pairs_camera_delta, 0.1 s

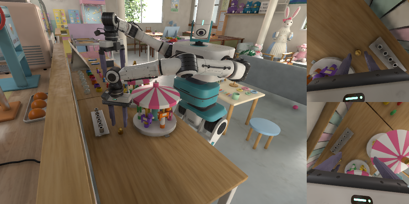R -216 -172 882, -2 88 48, 52 -40 75, 128. L -171 110 799, -2 88 48, -98 -10 15, 51. Base. Camera 549, 2 -88 -48

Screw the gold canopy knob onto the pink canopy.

L: position x=+0 y=+6 z=+3
